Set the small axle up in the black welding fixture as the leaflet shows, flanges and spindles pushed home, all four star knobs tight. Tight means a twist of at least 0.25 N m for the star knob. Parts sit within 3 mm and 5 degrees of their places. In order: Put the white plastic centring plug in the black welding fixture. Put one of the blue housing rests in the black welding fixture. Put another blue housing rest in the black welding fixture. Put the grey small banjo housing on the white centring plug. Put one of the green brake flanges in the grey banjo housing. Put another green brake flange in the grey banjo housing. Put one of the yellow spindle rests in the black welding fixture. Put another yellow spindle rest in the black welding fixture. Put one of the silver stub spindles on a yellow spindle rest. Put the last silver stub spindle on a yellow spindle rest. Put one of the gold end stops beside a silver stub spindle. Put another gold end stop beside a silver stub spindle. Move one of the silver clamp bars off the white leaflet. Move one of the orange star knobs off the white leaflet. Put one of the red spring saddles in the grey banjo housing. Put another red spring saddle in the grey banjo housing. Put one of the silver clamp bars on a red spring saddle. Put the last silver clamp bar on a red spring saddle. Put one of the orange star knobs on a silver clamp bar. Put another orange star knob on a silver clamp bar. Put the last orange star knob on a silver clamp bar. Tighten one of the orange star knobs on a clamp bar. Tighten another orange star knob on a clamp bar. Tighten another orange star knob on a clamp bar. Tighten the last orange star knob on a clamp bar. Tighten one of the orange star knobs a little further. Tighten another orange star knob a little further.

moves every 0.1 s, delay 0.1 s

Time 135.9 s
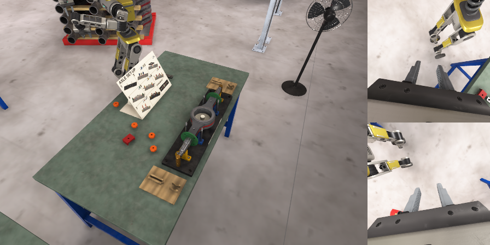C547 R249707757500600500419500441041e239672826 L319706656493585552599500513041e389678648

L500500499 B554503562
B557503566
R500500499 B560504570
L501501499 B564504573
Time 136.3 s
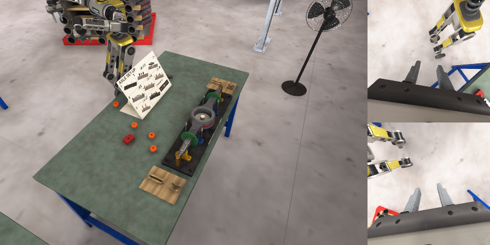C547 R236707723500600500431500427041e213672788 L323706637484585550595499532041e394678642

B566505576
B568505579
B570505581
B571505582
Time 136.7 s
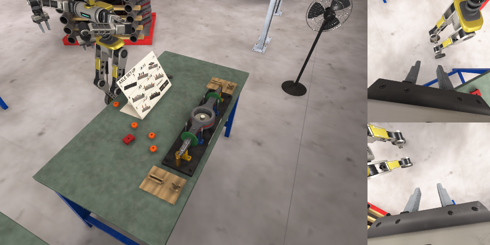C547 R229707678500600500450500413041e192672736 L334706614473585545585499553041e401678635

B572506582
B573506583
L501500500 B572505583
B571505582
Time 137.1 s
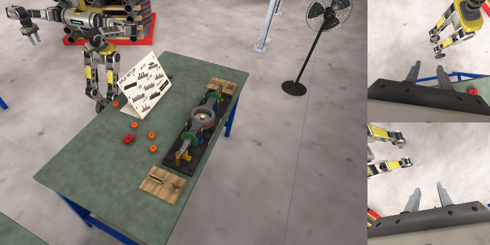C547 R233707628500600500474500403041e183672675 L351706593462585536569500573041e411678631

B570505581
B569505580
B568505577
B565505574
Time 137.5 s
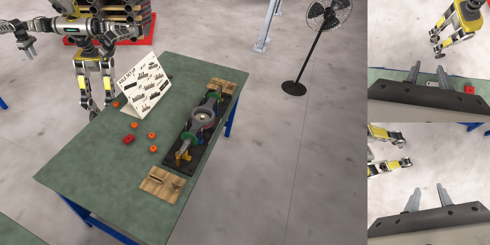C547 R250707582500600500499500400041e189672614 L372706577454585526548499588041e421678629

B562504571
B559504568
B555503564
L500500500 B551503560
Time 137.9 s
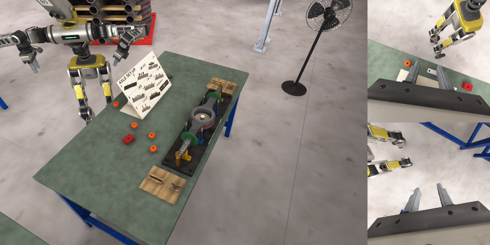C547 R274707545500600500521500402041e207672564 L394706568450585515528499596041e430678629

B547502555
B543502549
B539501543
L500500500 B533501538
